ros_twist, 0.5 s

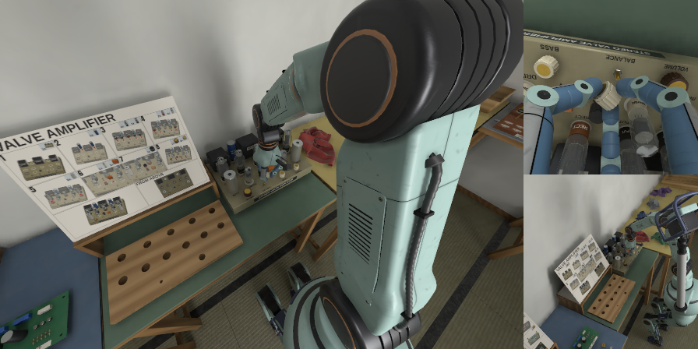R 396 -69 116, 0 0 -100, 33 94 0, 18, tips 0 -18 146, 13 7 146, -15 9 146. Base. Camera 43 170 629, 55 -34 -77, -52 -85 0

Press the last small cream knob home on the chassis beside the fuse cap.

twist: {linear: {x: -0.093, y: -0.035, z: -0.039}, angular: {x: 0.01, y: 0.00, z: 0.65}}
gripper: {position: 0.003}
thumb: {thumb_x: 0.000, thumb_y: 0.000, thumb_z: 0.000}
index: {index_x: 0.002, index_y: 0.001, index_z: 0.000}
middle: {middle_x: 0.000, middle_y: 0.000, middle_z: 0.000}
cmd_vel: {linear: {x: 0.000, y: 0.000}, angular: {z: 0.000}}
